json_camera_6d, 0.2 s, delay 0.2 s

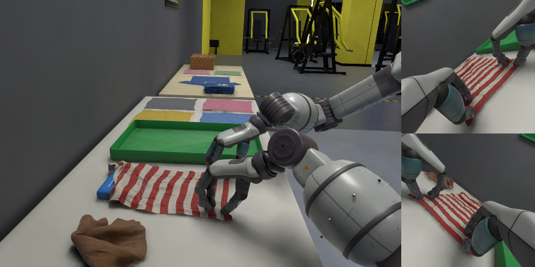R 66 119 1039, -27 93 25, -94 -20 -27, 14, tips 23 42 153, 30 76 155, 6 76 155. L 43 180 852, -25 88 40, 88 38 -29, 16, tips 22 -39 153, 30 -76 155, 6 -77 154. Base. Camera 465, 2 -95 -32
{"right": {"position": [0.066, 0.119, 1.039], "rotation": [0.206, 0.307, -0.929, -0.941, -0.196, -0.274], "gripper": 0.014, "thumb": [0.023, 0.042, 0.153], "index": [0.030, 0.076, 0.155], "middle": [0.006, 0.076, 0.155]}, "left": {"position": [0.043, 0.180, 0.852], "rotation": [0.407, -0.283, 0.869, 0.879, 0.379, -0.289], "gripper": 0.016, "thumb": [0.022, -0.039, 0.153], "index": [0.030, -0.076, 0.155], "middle": [0.006, -0.077, 0.154]}, "base": [0.000, 0.000, 0.000]}

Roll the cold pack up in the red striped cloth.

{"right": {"position": [0.069, 0.122, 1.043], "rotation": [0.207, 0.309, -0.928, -0.942, -0.193, -0.274], "gripper": 0.024, "thumb": [0.018, 0.031, 0.155], "index": [0.030, 0.076, 0.155], "middle": [0.005, 0.077, 0.154]}, "left": {"position": [0.047, 0.184, 0.853], "rotation": [0.407, -0.281, 0.869, 0.880, 0.377, -0.290], "gripper": 0.022, "thumb": [0.019, -0.034, 0.154], "index": [0.030, -0.076, 0.155], "middle": [0.006, -0.076, 0.155]}, "base": [0.000, 0.000, 0.000]}
